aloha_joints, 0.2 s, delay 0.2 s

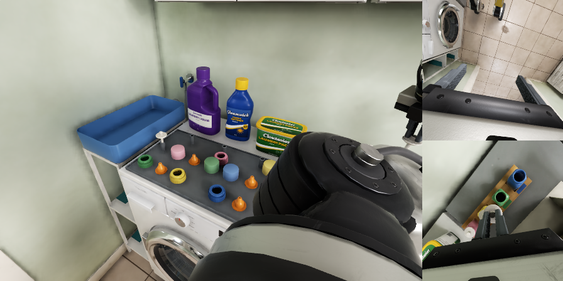R joints 106 147 -71 74 -127 99 46, -194 -725 223, -21 -26 -94, -78 63 0, 13. L joints 152 29 -120 90 -39 97 -130, 379 140 451, 0 0 -100, 0 100 0, 110. Torso joints 473. Base. Head -63 34. Camera 80 -79 514, 37 -74 -56, -89 -45 0
[2.645, 0.501, -2.095, 1.577, -0.680, 1.692, -2.266, 1.00, 1.845, 2.558, -1.237, 1.285, -2.213, 1.721, 0.797, 0.12, 0.473, 0.000, 0.000, 0.000, -1.101, 0.600]

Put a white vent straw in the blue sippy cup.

[2.645, 0.500, -2.095, 1.575, -0.680, 1.693, -2.267, 1.00, 1.770, 2.526, -1.177, 0.917, -2.239, 1.582, 0.637, 0.08, 0.473, 0.000, 0.000, 0.000, -1.101, 0.600]
